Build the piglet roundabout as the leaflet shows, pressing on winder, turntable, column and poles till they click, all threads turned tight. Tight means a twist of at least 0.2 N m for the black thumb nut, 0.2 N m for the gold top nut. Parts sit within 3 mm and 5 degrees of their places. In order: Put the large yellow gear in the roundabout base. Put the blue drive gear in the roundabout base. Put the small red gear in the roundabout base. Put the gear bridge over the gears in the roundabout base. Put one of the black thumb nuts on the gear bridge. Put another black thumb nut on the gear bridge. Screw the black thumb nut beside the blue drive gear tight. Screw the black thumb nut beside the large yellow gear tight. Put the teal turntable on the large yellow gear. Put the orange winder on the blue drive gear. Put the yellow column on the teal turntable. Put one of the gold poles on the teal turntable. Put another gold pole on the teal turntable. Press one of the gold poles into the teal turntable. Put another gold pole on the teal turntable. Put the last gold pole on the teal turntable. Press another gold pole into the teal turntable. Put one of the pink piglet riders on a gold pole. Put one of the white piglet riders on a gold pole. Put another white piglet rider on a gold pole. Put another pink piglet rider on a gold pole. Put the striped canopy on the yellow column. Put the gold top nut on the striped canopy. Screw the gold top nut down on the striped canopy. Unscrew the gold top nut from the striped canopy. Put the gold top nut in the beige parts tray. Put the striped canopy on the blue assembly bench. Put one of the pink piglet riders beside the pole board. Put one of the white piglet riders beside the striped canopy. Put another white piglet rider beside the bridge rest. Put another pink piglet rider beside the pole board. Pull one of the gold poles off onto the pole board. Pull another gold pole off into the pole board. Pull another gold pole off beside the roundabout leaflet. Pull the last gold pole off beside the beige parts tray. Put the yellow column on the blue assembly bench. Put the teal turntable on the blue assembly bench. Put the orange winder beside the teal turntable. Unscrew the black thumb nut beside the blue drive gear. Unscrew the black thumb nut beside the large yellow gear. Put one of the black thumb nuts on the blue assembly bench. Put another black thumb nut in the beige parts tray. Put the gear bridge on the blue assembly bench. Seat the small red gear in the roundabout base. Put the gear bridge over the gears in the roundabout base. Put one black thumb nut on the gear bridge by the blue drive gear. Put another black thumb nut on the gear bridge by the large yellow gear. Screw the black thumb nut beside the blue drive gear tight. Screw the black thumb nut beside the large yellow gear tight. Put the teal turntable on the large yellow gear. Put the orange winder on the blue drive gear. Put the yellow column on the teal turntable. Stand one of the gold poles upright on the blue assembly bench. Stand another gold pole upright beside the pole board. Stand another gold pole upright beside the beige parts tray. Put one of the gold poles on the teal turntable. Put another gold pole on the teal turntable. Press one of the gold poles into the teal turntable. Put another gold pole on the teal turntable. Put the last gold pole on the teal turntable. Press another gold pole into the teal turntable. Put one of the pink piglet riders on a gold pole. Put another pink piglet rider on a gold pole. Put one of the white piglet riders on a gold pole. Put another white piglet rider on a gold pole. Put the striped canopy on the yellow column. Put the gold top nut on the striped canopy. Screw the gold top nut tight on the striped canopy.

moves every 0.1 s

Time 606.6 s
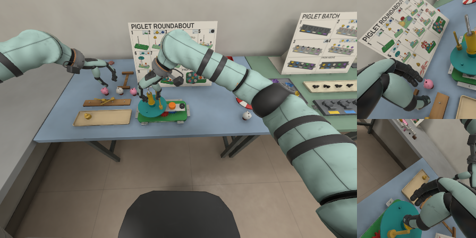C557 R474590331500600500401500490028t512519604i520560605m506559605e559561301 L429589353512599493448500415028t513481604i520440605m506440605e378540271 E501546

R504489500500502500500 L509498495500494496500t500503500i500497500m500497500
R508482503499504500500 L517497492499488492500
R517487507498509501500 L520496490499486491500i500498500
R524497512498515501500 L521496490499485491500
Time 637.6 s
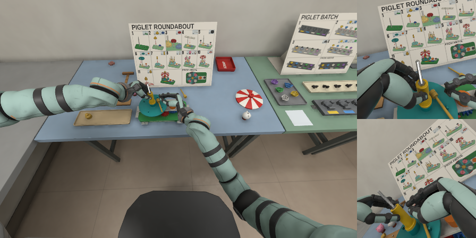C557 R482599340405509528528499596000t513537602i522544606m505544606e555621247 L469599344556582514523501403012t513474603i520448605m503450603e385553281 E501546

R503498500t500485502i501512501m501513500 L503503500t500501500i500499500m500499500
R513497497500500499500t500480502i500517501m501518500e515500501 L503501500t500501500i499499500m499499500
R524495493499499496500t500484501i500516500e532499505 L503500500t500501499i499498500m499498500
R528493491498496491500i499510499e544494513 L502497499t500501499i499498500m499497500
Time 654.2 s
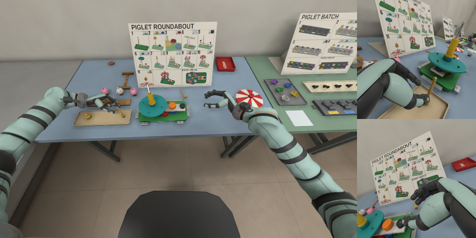C557 R528596333408534519520500598034t513516605i520563606m506563606e606604246 L426615340574555461453500412012t513478605i513443605m506463562e382581265 E501546

L490480505503495508500e493494495
L496480501505494510500e489492489
L500482498505494511500e488489487
L501485498505494509500e489488489
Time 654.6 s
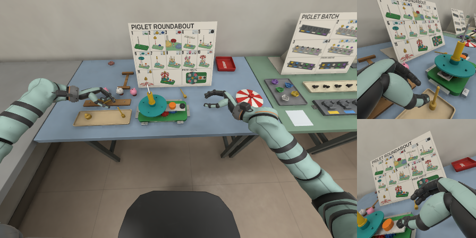C557 R528596333408534519520500598034t513516605i520563606m506563606e606604246 L424608341568568471461499408012t513478605i513443605m506463562e378576261 E501546

L501490498503496506500
L501495499
hold
hold
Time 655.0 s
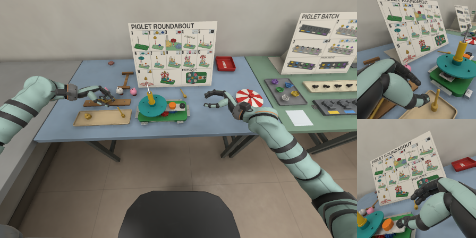C557 R528596333408534519520500598034t513516605i520563606m506563606e606604246 L424607341566570474463499407012t513478605i513443605m506463562e376574259 E501546

L500498499501500500500
hold
hold
Lt504498500i500497500m500500501
Lt523489498i500485500m499498514
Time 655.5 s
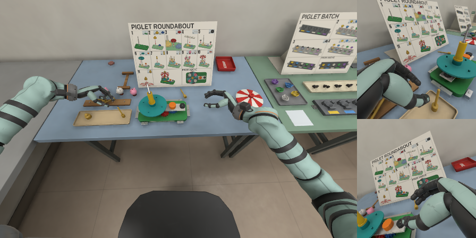C557 R528596333408534519520500598034t513516605i520563606m506563606e606604246 L424607341566571474463500407012t513478605i513443605m506463562e375574259 E501546

Lt539472488i501460493m497478537
Lt539457474i504447483m496435538
Lt519450464i508456480m499411509
Lt497457466i508474482
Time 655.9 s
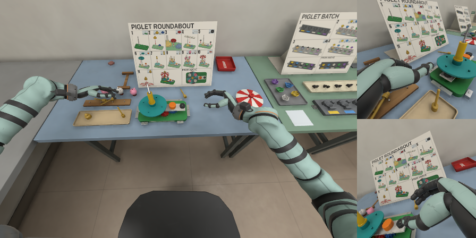C557 R528596333408534519520500598034t513516605i520563606m506563606e606604246 L424607341566571474463500407027t559439583i516392593m502407606e375574259 E501546

Lt489474479i506489490
Lt495491492i502498498m501492493
Lt497504504i496518514m500516511
Lt495517510i492546524m500557516
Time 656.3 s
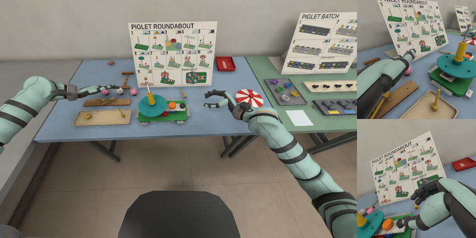C557 R528596333408534519520500598034t513516605i520563606m506563606e606604246 L424607341566571474463500407022t550416564i520386588m503376591e375574259 E501546

Lt485529510i494569518m501584490
Lt475537502i498562506m502570465
Lt475533495i501538498m502536462
Lt483522496i501514497
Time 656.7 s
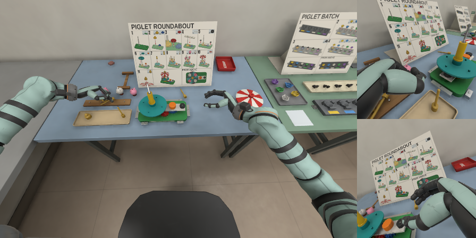C557 R528596333408534519520500598034t513516605i520563606m506563606e606604246 L424607341566571474463500407000t528451572i514456606m505462572e375574259 E501546

Lt490511496m500502493
Lt495504498i500503499m500500495
R491499500t500499500i500501500m500501500 L503493498501499501500
R474499503 L507484498502498502500t499500499
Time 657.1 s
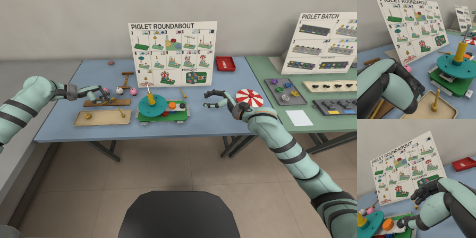C557 R526596334408534519520500598034t513516605i520563606m506563606e605605246 L424606341566571475464500407000t518463569i515460604m505463563e375573258 E501546

R460499505 L515483498504496505500
R454499507 L526490497507494509500
R451499507 L534496496510492511500
R451499506 L536498495512491512500
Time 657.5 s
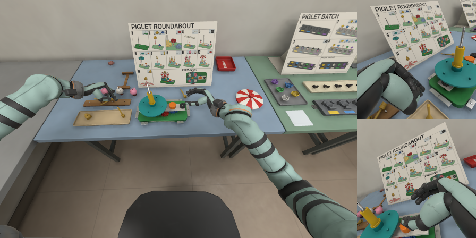C557 R507596337408534519520500598036t513515605i520564606m506564606e587612254 L434602340558581488472506404000t518463568i515460604m505463562e373568256 E501546

R451499506 L537498495512492512500
R450499507 L537497495511492511500e506506510
R455500506e465498516 L537498495511492512500
R464501505e481493518 L537498496512491512500
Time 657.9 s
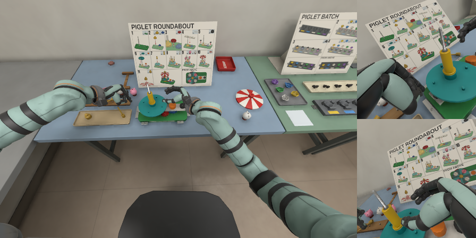C557 R485596340408534519520500598036t513515605i520564606m506564606e568614261 L450603339542590509482518403000t518463568i515460604m505463562e375569260 E501546

R478502503e492493514 L532500497511491510500
R492500501 L523506498508494507500
L514507498504497504500
L506503498502498502500
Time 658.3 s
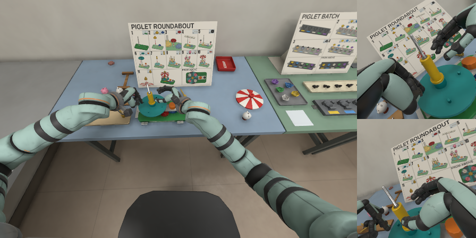C557 R479597341408534519520500598036t513515605i520564606m506564606e565612265 L460605339531592523488528405000t518463568i515460604m505463562e382580264 E501546

hold
R501499499
hold
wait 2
R502498499
